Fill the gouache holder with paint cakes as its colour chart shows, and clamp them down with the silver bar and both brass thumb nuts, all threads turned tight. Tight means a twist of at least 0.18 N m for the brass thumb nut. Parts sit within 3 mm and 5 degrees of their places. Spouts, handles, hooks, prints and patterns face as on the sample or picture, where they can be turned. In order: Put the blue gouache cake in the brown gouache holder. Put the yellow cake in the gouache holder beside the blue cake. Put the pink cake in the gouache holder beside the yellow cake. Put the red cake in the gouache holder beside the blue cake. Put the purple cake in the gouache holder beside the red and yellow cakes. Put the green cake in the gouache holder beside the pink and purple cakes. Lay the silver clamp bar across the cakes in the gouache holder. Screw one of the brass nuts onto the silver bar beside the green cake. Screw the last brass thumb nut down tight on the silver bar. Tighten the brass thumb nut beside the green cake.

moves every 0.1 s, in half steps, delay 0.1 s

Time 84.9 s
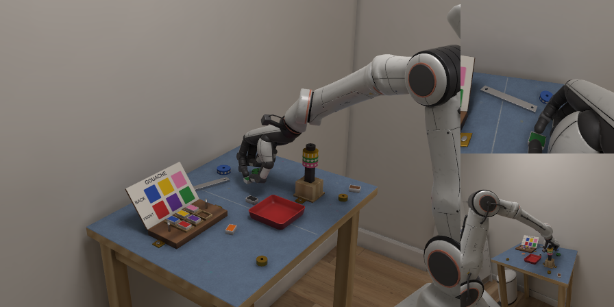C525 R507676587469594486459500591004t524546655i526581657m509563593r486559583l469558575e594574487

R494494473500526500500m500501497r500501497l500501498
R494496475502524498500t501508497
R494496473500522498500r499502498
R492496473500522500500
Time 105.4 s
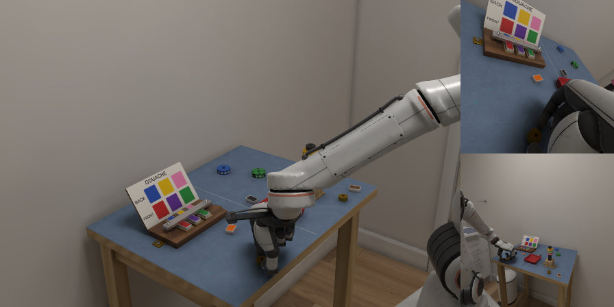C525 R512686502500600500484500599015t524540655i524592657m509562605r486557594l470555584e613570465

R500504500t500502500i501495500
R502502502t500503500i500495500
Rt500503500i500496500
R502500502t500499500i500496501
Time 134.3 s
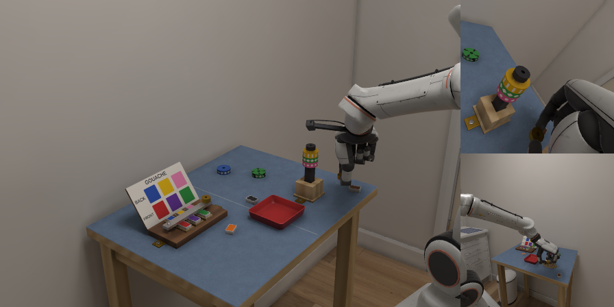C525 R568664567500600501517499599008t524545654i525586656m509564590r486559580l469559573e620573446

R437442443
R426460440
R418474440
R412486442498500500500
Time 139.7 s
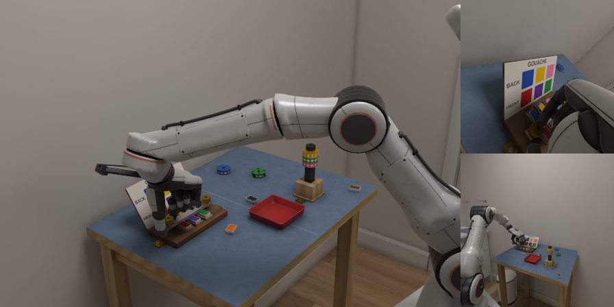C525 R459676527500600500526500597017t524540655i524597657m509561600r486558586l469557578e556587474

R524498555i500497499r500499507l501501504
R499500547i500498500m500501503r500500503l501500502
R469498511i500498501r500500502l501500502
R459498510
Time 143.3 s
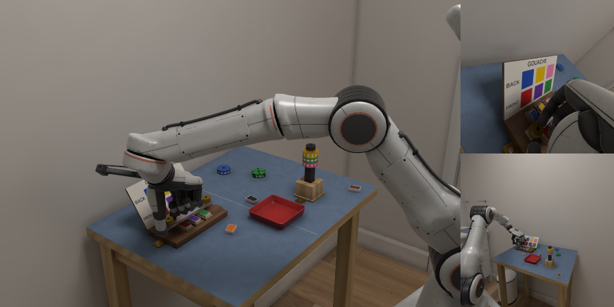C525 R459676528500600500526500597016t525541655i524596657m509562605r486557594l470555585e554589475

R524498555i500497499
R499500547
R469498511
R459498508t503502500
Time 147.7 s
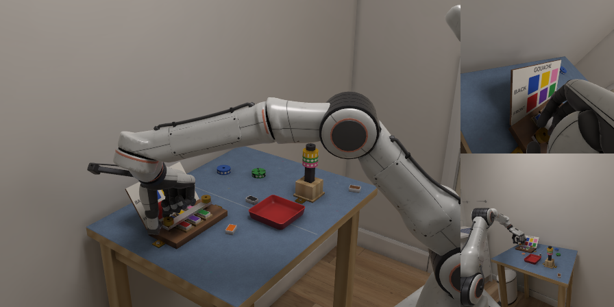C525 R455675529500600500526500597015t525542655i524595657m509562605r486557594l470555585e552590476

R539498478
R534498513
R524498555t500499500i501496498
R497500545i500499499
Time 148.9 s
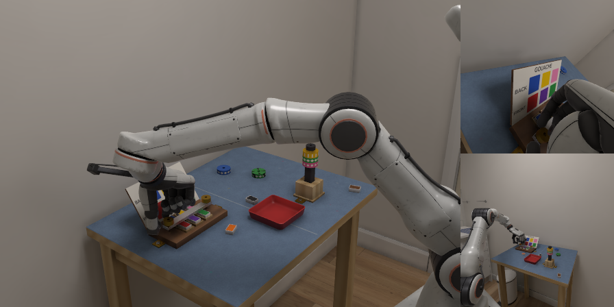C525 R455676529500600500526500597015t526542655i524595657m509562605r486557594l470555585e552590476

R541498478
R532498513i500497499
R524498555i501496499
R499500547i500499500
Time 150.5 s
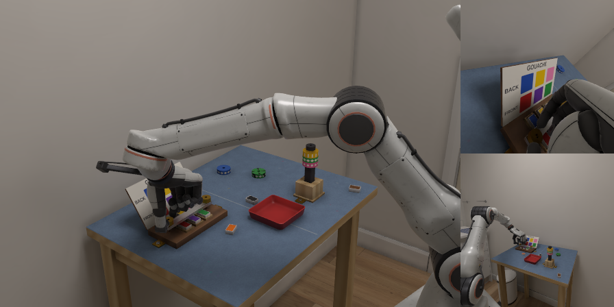C525 R457676531500600500526500597016t525540655i524593657m509562605r486557594l470555585e553589476

R502498502500472500500
R502498502500468500500
R502498502500466500500
R502498502500454500500
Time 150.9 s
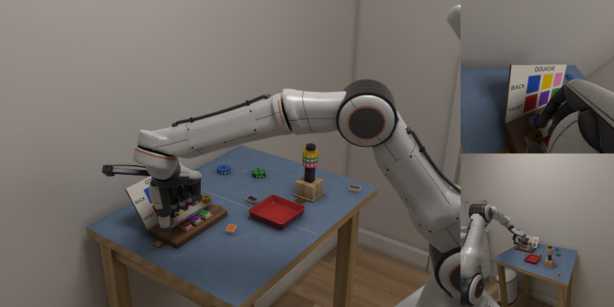C525 R457676532501600500503500600016t525540654i524593657m509562605r486557594l470555585e559585476

R502496502498440502500
R502496502498434502500
R500498502500436502500
R500498502500436502500
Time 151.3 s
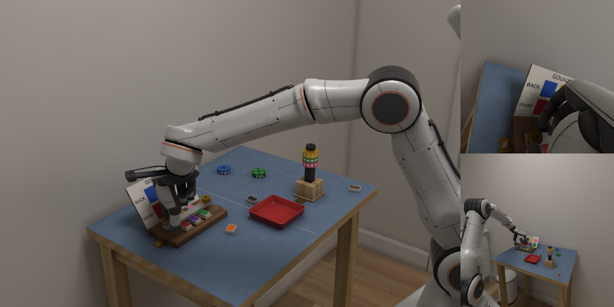C525 R457676532501600500458500591016t525540654i524593657m509562605r486557594l470555585e570579476

R502498502498436502500
R502496502498442502500
R502496502498450502500
R502498502498454502500
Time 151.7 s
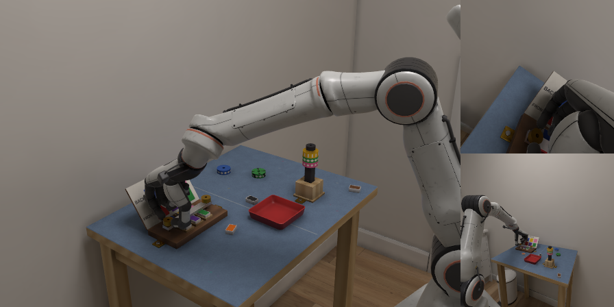C525 R457676532502600500423501564016t525540654i524593657m509562605r486557594l470555585e576577478

R500498502496456503500
R500496502496458503500
R500496502498460502500
R500498500498458502500
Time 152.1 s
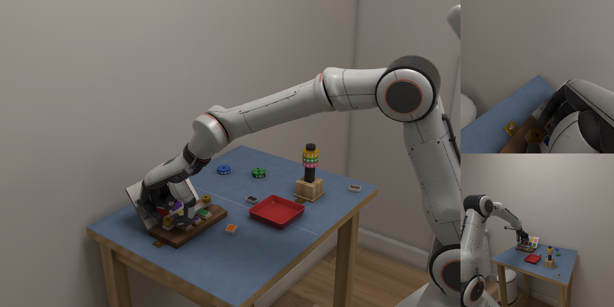C525 R456676533501600501407501536016t525540654i524593657m509562605r486557594l470555585e576577481

R500498500498456502500
R500498500496460503500
R502496500496474503500
R502498500
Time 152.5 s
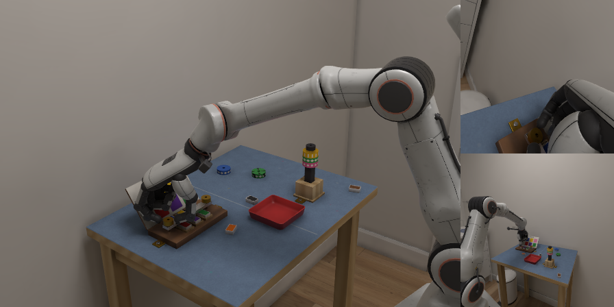C525 R456676533500600500400500510016t525540654i524593657m509562605r486557594l470555585e574579485

hold
hold
R502498498500502500500t500503500i501497500
R501498496500504500500t500509500i501491500
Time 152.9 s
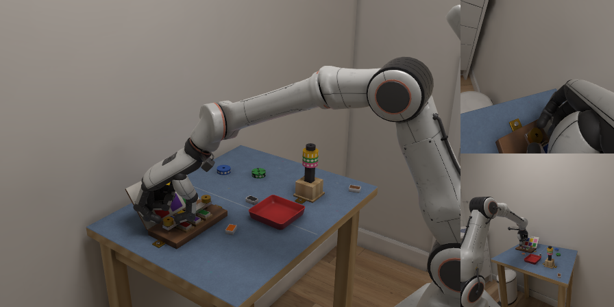C525 R456676533500600500400500510015t525541654i524592657m509562605r486557594l470555585e574579485

R501498496500506500500t499512500i501488500
Rt500501499i500499499
R500498500500504500500t502507496i501496496m500500497r500500497l500500498
R500500500500506500500t503515491i503488491m500499495r500500496l501500496
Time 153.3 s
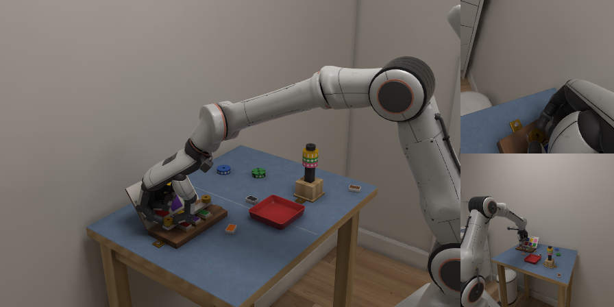C525 R456676533500600500401500513009t524544655i525586656m509562604r486557593l470556584e575579484

Rt503521490i503483490m500500495r500500496
R500496500500506500500i503485492m500500495r500500496l501501496
R502496500500518500500t503523490i504482491m500500496r500500496l501501496
R502496500502528500500m500500496r500501496
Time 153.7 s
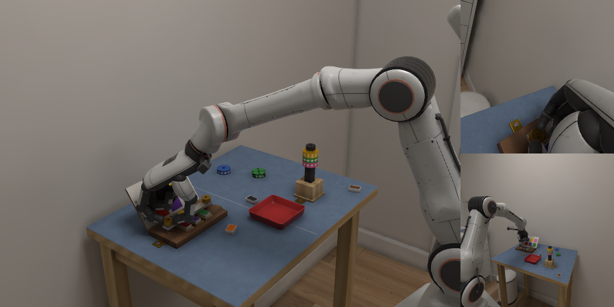C525 R456676533500600499402500521006t524546654i527585655m509562598r486557587l470556579e575578483

R502498498502532500500m500500496r500501496l500501497
R502498498502534500500m500500496r500501496l500501497
R502498498500534498500m500500496r500501496l500501497
R502498498500534498500m500501496r499501497l500501497
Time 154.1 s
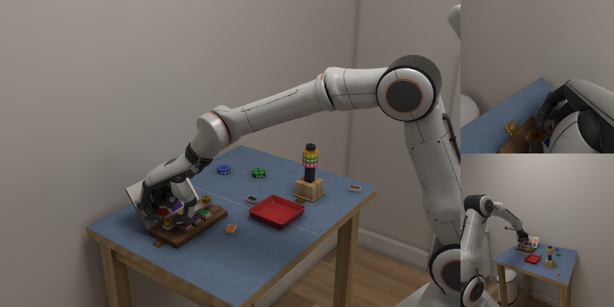C525 R456676533500600499410500544006t521546654i530585655m509562592r486558582l470558575e577577480

R502498498502534498500
R502498498502534498500t507522489i499481490m500502498r499502498l500501498
R502498500502534500500
R502498500502534500500
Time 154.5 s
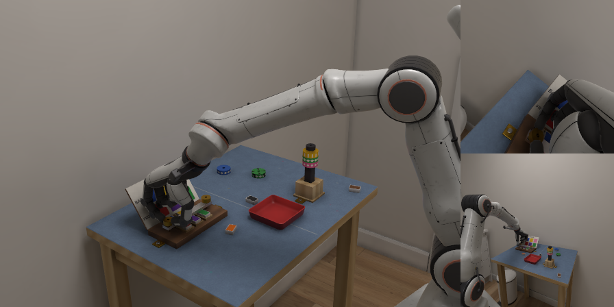C525 R456676532499600500424500565007t522546654i525585656m509564589r486560580l469559572e576577478

R502498502500534498500
R502498502500534498500
R502498502502536498500
R502498502502536498500
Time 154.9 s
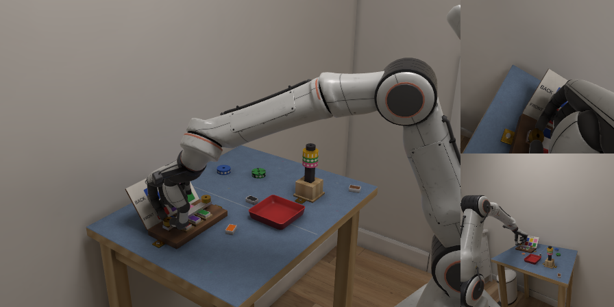C525 R457676532499600500442500582007t522546654i525585656m509564589r486560580l469559572e574578476

R502496502500536500500
R502496502500534500500
R502496502500524498500
R502496502500516498500
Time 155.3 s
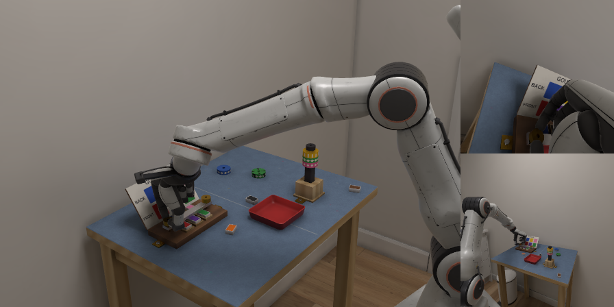C525 R457676532499600500461500592007t521546654i525585656m509564589r486560580l469559572e570579476

R502496502500514498500
R502496502500514498500t509522489i504481490r500501499
R502498500500496500500
R502498500500492502500
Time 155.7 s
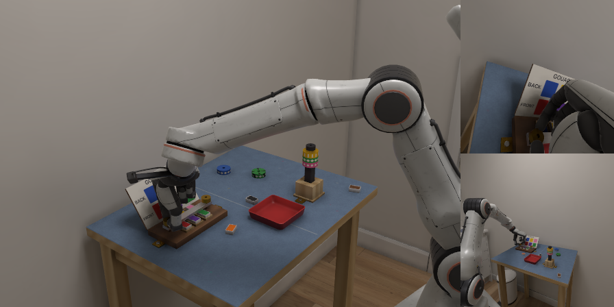C525 R457676532500600500465500594007t522546654i526585656m509564589r486560579l469559572e569579476

hold
hold
hold
R500498500498510500500
R500498500498520500500
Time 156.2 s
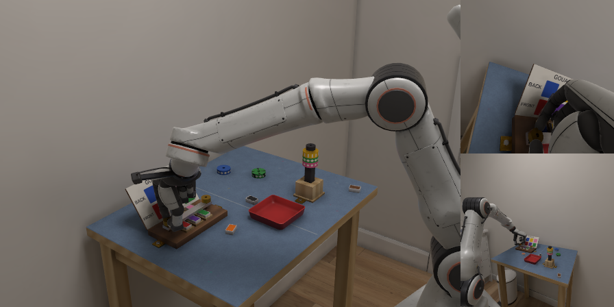C525 R457676532499600500465499594007t523546654i527585656m509564589r486561579l469559572e569579476

R500498500500524498500
R500498498500524498500
R502498498500524500500
R502498500500522500500
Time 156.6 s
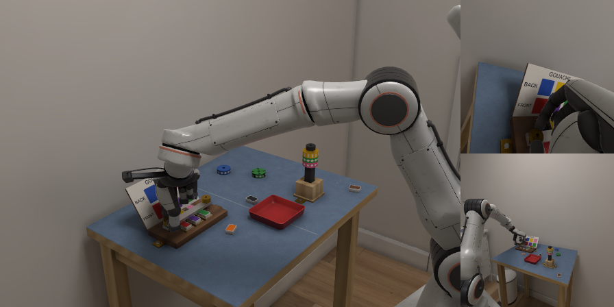C525 R457676532499600500480499598007t521546654i527585656m509564589r486561579l469559572e565581475

R502498500500518498500
R502498500500514498500
R502498500498510500500t510522489
R502498500500498500500
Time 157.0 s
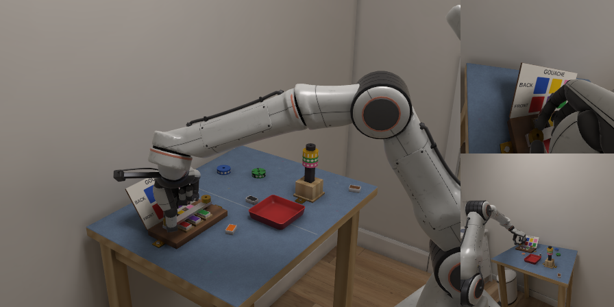C525 R457676531500600501491499600007t521546654i527586656m509564589r486561579l469559572e563583475

hold
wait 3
R502496500t507514494i501488494
Rt501502499i500498499
R502494500t500499500i500501500
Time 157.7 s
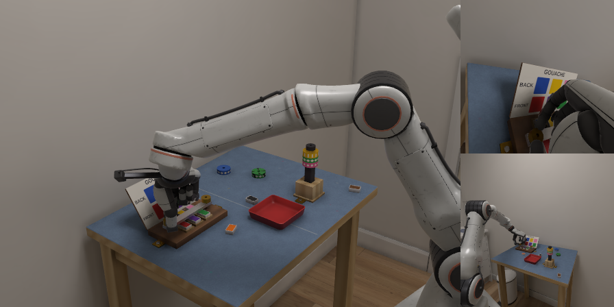C525 R457676531500600501488499599007t521546654i527586656m509564589r486561579l469559572e564582475

Rt500498500i500502500
R504494499t500498500i500502500
R504492499t501498500i500502500
R502488500t501493500i499508500m500499505r500499502l501498503
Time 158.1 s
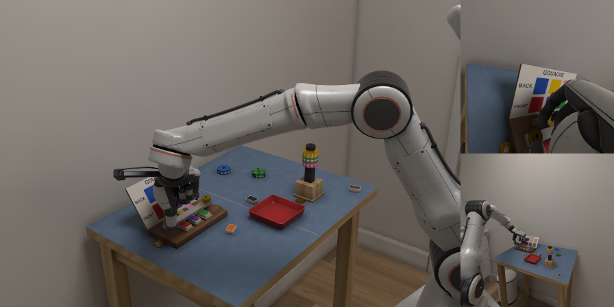C525 R457675531500600501489499599011t521544654i527588657m509564589r486561579l469559572e564582475

R504484501500496500500i498508500m500498510r500499505l500498504
R513480504500484500500t502495501m500497511r500496507l501497508
R525478506500472500500i498502500m500500508r500498509l500499506
R532478509500464502500t501499500m500500506r500500506l501499504
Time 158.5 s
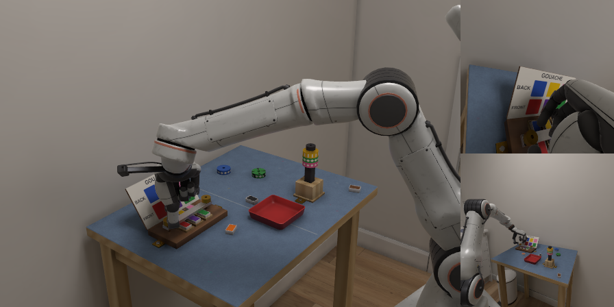C525 R459671532500600501478499597021t523537655i525596657m509561601r486557587l469556579e569579475

R534486513498464502500r500500506l501500502
R533490517498464500500m500500503r500500503l501500502
R531494518500462500500r500500503l501500502
R531494520500462500500l500500503
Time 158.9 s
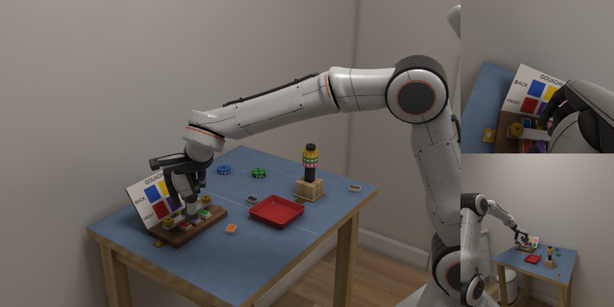C525 R466669535500600501451499587021t524536654i524596657m509562605r486557593l470556582e581575475

R530494522498464500500r500500501
R526496522498464502500
R524498523498464502500
R522498523498464500500
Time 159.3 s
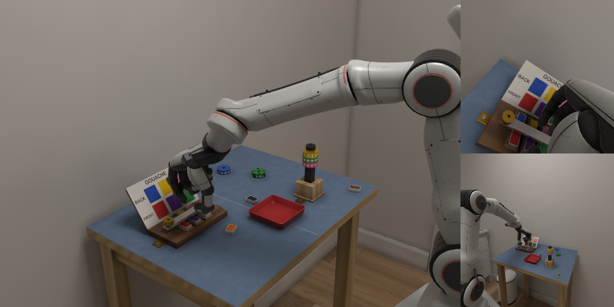C525 R471669540499600500428500570021t524536654i524596657m509562605r486557594l469556584e587573476

R518498524500464500500
R516500524500464500500
R516500524498464500500
R514500524498462502500
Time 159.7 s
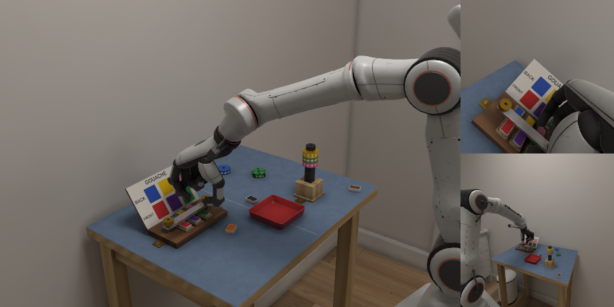C525 R475669546500600500412500548021t524536654i524596657m509562605r486557594l469556584e588573479

R512500525498462502500
R510500523498464502500
R509502521498462500500
R507502521500462500500
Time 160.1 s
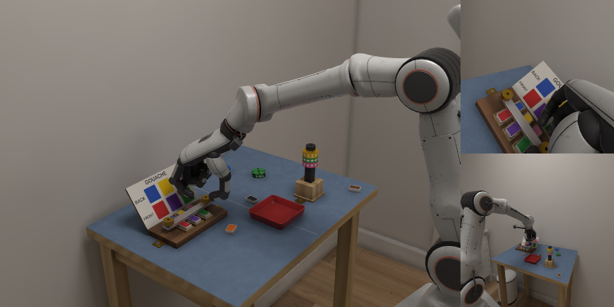C525 R476669551499600500402499521021t524536654i524596657m509562605r486557594l469556584e586575484

R507504521500462500500
R505504519498464500500
R505504519498464500500
R504506516500464500500
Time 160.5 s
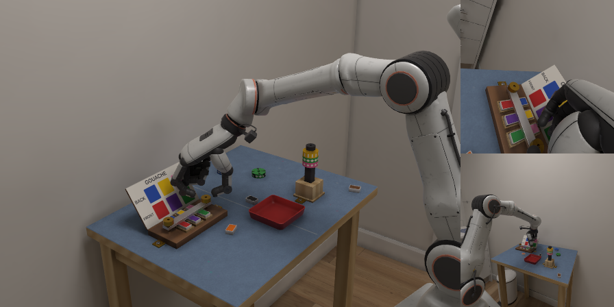C525 R477671555499600500400499493021t524536654i524596657m509562605r486557594l469556584e581578492

R502508514500464500500
R502510512498464500500
R502512512498464500500
R503516508500464500500
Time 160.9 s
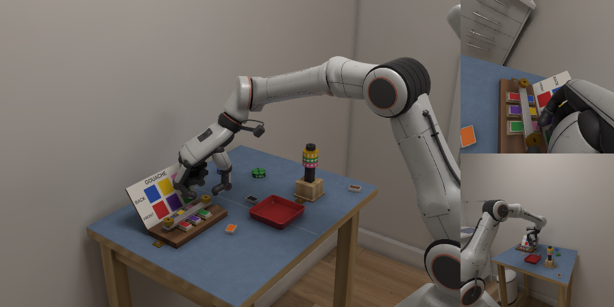C525 R477673558499600500406499465021t524536654i524596657m509562605r486557594l469556584e575584500

R503518504500468498500
R502512502500482498500
R502504500498494500500
hold
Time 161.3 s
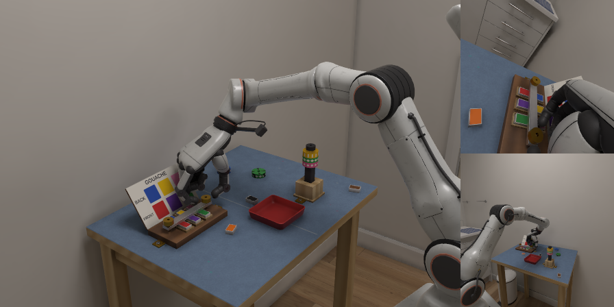C525 R477676559500600500413499451021t524536654i524596657m509562605r486557594l469556584e572588505

R502498500500500500500
Rt500503500i500497500
R502498498500502500500t501509500i501491500
R501498496500504500500t501512500i502488500
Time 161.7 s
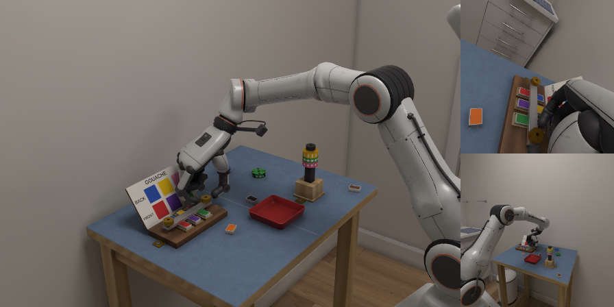C525 R477676559500600500413500451019t524538654i524595657m509562605r486557594l469556584e572588505

R502498498502506500500i502488500
Rt500497499i500499499l501500500
R502500498500504500500t501505496i501493495m500500497r500500497l501500498
R502500498500506500500t502514492i503486490m500499495r500500496l501501496
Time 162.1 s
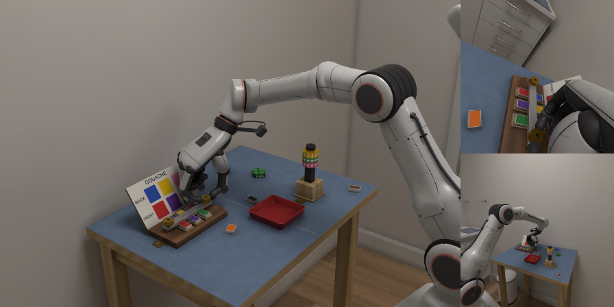C525 R477676558500600500411500454010t524543654i525586656m509562605r486557593l470556584e572587504

Rt502519491i503482489r500500496
R502496498500506500500i503483491m500500495r500500496l501501496
R502496500500518500500t504521492i504480491m500500495r500500496l501501497
R504496499500528502500r500500496l500501497
